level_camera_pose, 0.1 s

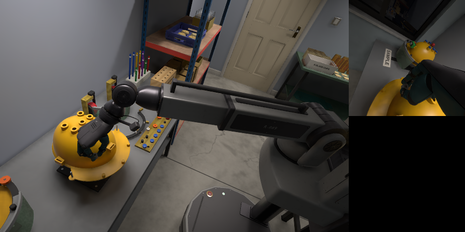R -159 540 384, 0 100 1, -78 1 -62, 8, tips 15 35 122, 23 57 122, 6 60 122, -8 28 64, -17 31 57. Base. Camera 782, 12 65 75, 98 -18 0
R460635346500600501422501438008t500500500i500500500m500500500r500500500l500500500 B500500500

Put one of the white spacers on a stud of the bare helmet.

R451640340500600501422500438000t501511496i499497499m500495498r500500499l501501501
